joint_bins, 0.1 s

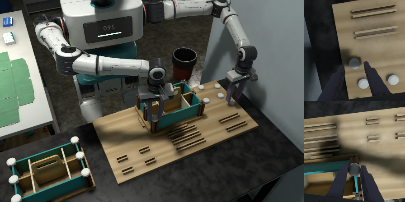R joints 98 -7 -99 68 -80 84 -97, 456 96 135, 1 0 -100, -17 -99 0, 30. L joints 108 81 -122 90 -87 76 13, 408 525 68, 0 0 -100, 9 -100 0, 48. Torso joints 299. Base. Camera 1124 -184 986, -64 25 -72, 34 94 2

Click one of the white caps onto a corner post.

129 128 129 128 129 129 128 41 125 128 127 128 128 124 128 96 128 128 128 128
